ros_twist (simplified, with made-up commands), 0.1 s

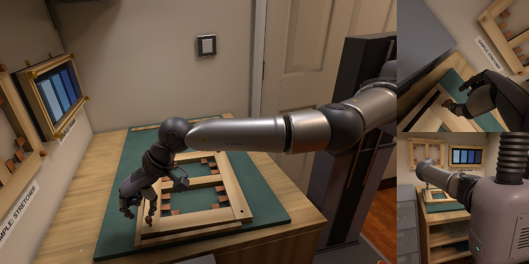R 149 -799 78, 0 -2 -100, -2 -100 2, 17, tips 13 18 104, 13 60 105, 5 36 62, -8 34 55. Base. Camera 514 -708 449, -88 13 -46, 18 98 -8

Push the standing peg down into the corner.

twist: {linear: {x: -0.002, y: -0.008, z: -0.024}, angular: {x: 0.00, y: 0.00, z: 0.00}}
gripper: {position: 0.017}
thumb: {thumb_x: 0.000, thumb_y: 0.000, thumb_z: 0.000}
index: {index_x: 0.000, index_y: 0.000, index_z: 0.000}
middle: {middle_x: 0.000, middle_y: 0.000, middle_z: 0.000}
ring: {ring_x: 0.000, ring_y: 0.000, ring_z: 0.000}
cmd_vel: {linear: {x: 0.000, y: 0.000}, angular: {z: 0.00}}
